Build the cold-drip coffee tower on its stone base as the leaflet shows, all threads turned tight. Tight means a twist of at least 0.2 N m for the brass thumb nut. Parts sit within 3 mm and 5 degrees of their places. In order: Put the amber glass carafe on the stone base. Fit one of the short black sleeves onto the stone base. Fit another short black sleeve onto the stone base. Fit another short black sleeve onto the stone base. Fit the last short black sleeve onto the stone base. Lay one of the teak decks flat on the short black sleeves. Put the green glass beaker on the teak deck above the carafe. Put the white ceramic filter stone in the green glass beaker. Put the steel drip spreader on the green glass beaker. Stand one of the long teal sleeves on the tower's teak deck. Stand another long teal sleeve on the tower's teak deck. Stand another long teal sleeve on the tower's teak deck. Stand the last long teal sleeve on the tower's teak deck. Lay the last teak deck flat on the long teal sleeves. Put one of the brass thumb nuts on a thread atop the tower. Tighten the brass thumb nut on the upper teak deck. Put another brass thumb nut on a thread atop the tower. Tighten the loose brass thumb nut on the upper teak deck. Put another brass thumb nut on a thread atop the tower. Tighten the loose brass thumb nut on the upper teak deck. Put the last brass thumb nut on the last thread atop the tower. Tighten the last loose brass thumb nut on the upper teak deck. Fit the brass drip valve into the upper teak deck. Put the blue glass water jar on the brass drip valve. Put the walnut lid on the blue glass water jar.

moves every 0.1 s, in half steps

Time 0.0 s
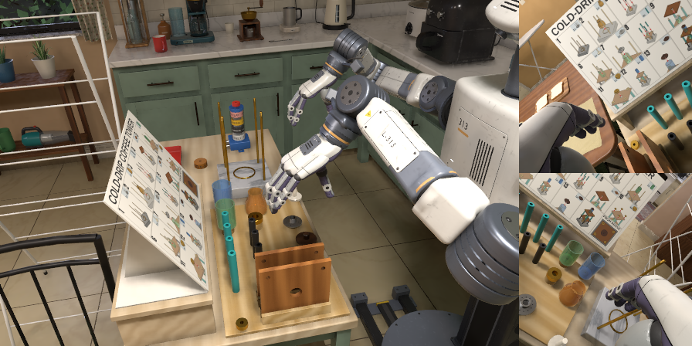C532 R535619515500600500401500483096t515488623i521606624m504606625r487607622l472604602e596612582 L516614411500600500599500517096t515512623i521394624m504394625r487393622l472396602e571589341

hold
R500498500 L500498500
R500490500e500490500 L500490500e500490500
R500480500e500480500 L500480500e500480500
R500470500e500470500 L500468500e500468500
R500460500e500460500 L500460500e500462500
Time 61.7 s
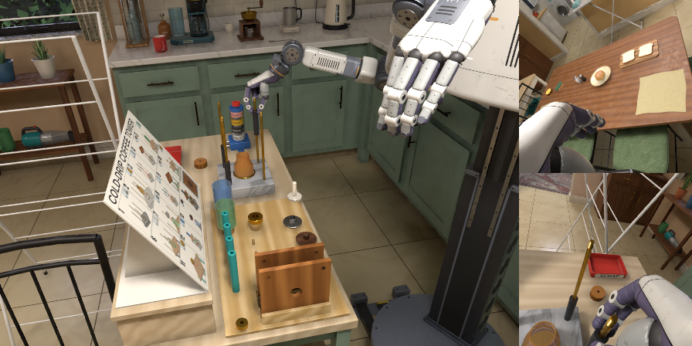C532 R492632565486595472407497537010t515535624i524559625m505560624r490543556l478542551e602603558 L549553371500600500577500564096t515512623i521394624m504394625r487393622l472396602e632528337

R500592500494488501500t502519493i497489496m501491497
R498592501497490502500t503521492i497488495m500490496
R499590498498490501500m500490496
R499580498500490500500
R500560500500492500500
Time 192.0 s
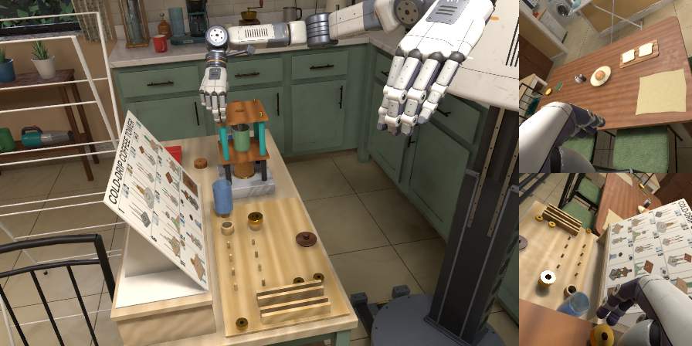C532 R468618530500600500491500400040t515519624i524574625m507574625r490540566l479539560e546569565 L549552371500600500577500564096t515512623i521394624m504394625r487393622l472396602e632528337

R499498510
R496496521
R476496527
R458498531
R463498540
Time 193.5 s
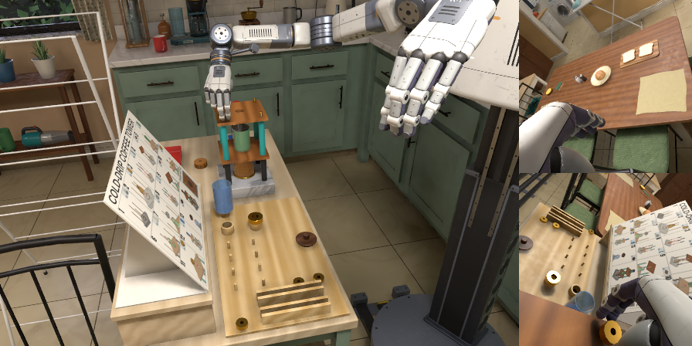C532 R469618533500600500492500400042t515519624i524574625m507579626r490540566l479539560e549571566 L550553371500600500577500564096t515512623i521394624m504394625r487393622l472396602e632528337

R431502521
R457500538m499497500
R489500545i498494499m500496499
R527502540i499493499
R555502528i499492499e551530528
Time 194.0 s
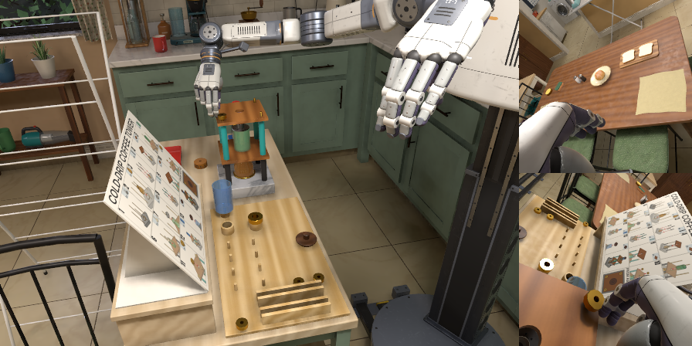C532 R464618541499600499490499400040t515519624i521574625m506575625r490540566l479539560e542567563 L549553371500600500577500564096t515512623i521394624m504394625r487393622l472396602e632528337

R573502507i501493500e565544529
R572502484i502500501
R550502462i501502501
R517506453i501503500m501508502
R475506457i501503500m501508502
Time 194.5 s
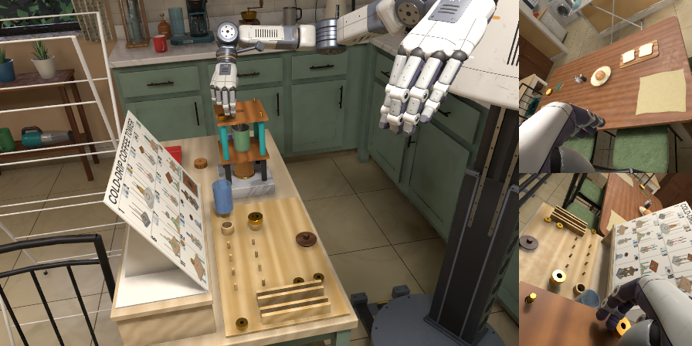C532 R475618535499600500491500400037t515519624i523573625m507569624r490540566l479539560e553575567 L550552371500600500577500564096t515512623i521394624m504394625r487393622l472396602e632528337

R445506472m500509503
R426504496i500501500m499509502
R429504520
R457502538m499498499
R490500547m500496499
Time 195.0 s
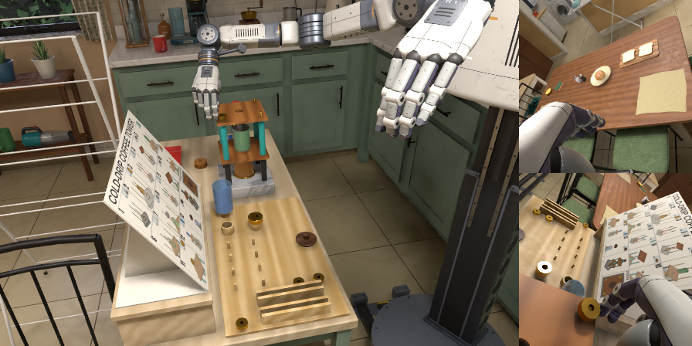C532 R461619537500600500491500400043t515519624i524577626m506578626r490540566l479539560e541568561 L549553371500600500577500564096t515512623i521394624m504394625r487393622l472396602e632528337

R530500540i499495499
R554500526
R571502503i501496500m500499500
R568502482i502501501e564528530
R548502463i501502501
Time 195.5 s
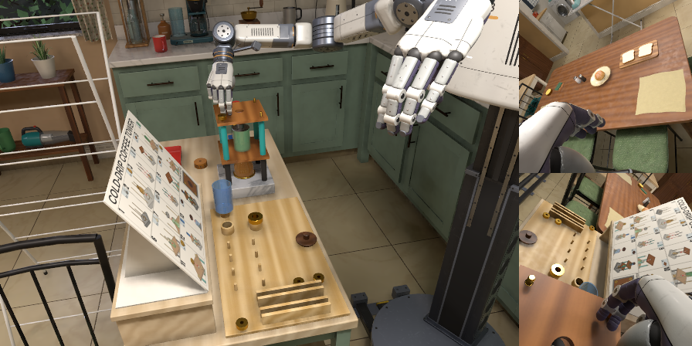C532 R472618541499600499490499400036t515519624i523572625m505568623r490540566l479539560e551572567 L549552372500600500577500564096t515512623i521394624m504394625r487393622l472396602e632528337

R516504452i501502500m501508503
R477504456i500502500m501509503
R445506469m500510503
R428504495m499510502
R431504521
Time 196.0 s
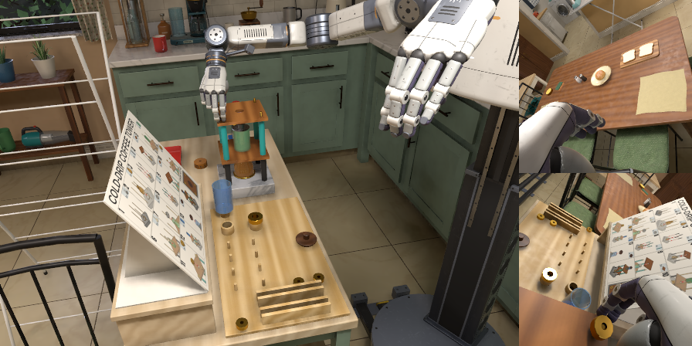C532 R468619533500600500492500400043t515519624i524576626m507579626r490540566l479539560e546569564 L550553371500600500577500564096t515512623i521394624m504394625r487393622l472396602e632528337

R462500538m499497499
R489498545m500496499
R502500540i499493499m500496499
R502500527i500491499
R494500490i501493499
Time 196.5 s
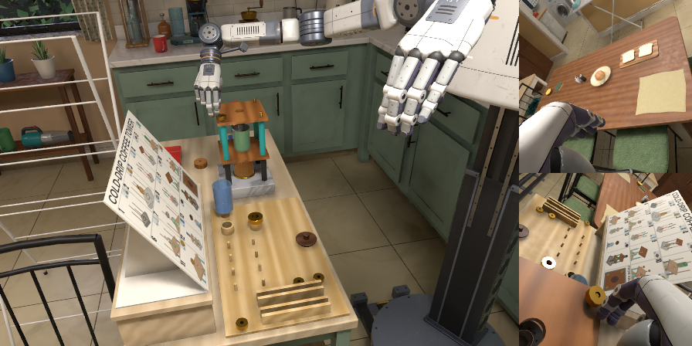C532 R462619541500600500491499400040t515519624i523574625m506575625r490540566l479539560e541566562 L549552371500600500577500564096t515512623i521394624m504394625r487393622l472396602e632528337

R485500453i501499500m500499500
R488502454i501502500
R493500476i500503501
hold
R501498502500500500500
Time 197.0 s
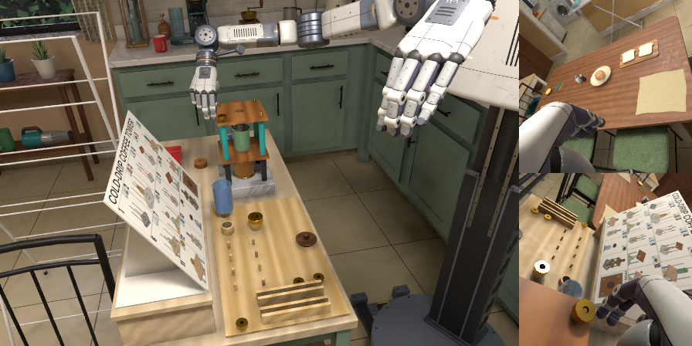C532 R460619535500600500491500400040t515519624i524574626m506574625r490540566l479539560e539567560 L549553371500600500577500564096t515512623i521394624m504394625r487393622l472396602e632528337

hold
hold
R521504488e521498520
R537504481
R537502488
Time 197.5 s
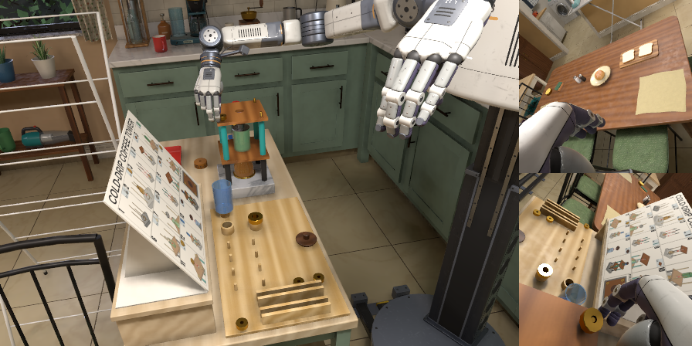C532 R463619533500600500491500400040t515519624i523575626m506574625r490540566l479539560e542567563 L549553371500600500577500564096t515512623i521394624m504394625r487393622l472396602e632528337

R516498504
R491500517
R477502525i500497499
R478502534i500494499
R490502543i499491499
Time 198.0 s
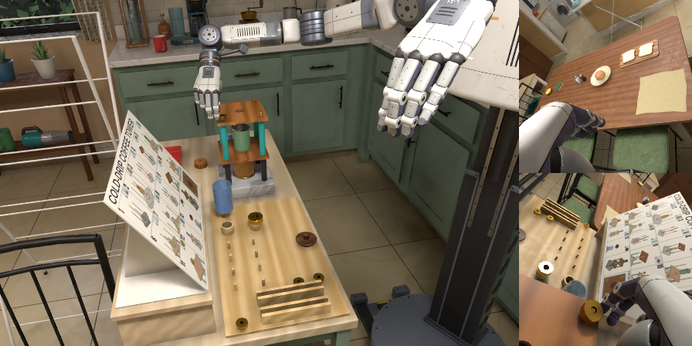C532 R462619537500600500491500400044t515519624i524581626m506574625r490540566l479539560e542566562 L549553370500600500577500564096t515512623i521394624m504394625r487393622l472396602e632528337

R499500542i499489499
R502500531i500489498
R495498491i501494499
R489500453i500501500e488498491
R506502441i500504501
